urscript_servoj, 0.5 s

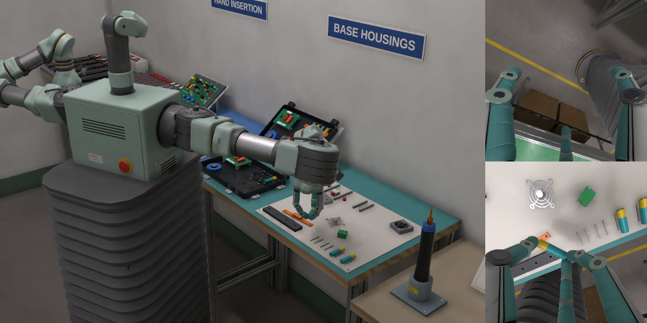R joints 82 102 -98 133 -128 92 -4, 244 -467 855, 3 -2 -100, -99 -15 -3, 33, tips 0 -56 148, 7 5 147, -7 5 147. L joints 113 96 -79 138 -128 151 -72, 220 420 1041, 0 0 -100, 56 -83 0, 142, tips 0 82 147, 71 -41 147, -71 -41 147. Torso joints 329. Base. Camera -1076 -987 1711, 78 44 -44, 48 -88 -2
servoj([1.4376, 1.7884, -1.7082, 2.3268, -2.2423, 1.6005, -0.0612]) # right
rq_move(195) # right
set_thumb([0.000, -0.056, 0.148]) # right
set_index([0.007, 0.005, 0.147]) # right
set_middle([-0.007, 0.005, 0.147]) # right
servoj([1.9738, 1.6821, -1.3785, 2.4080, -2.2281, 2.6324, -1.2504]) # left
rq_move(0) # left
set_thumb([0.000, 0.082, 0.147]) # left
set_index([0.071, -0.041, 0.147]) # left
set_middle([-0.071, -0.041, 0.147]) # left
set_torso([0.329])
set_base([0.000, 0.000, 0.0000])

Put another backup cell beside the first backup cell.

servoj([1.4175, 1.4165, -1.6341, 2.2620, -2.2523, 1.6958, -0.6437]) # right
rq_move(222) # right
set_thumb([0.000, -0.050, 0.148]) # right
set_index([0.006, 0.002, 0.146]) # right
set_middle([-0.006, 0.002, 0.146]) # right
servoj([1.9748, 1.6850, -1.3775, 2.4103, -2.2273, 2.6332, -1.2514]) # left
set_base([0.000, 0.000, -0.0002])
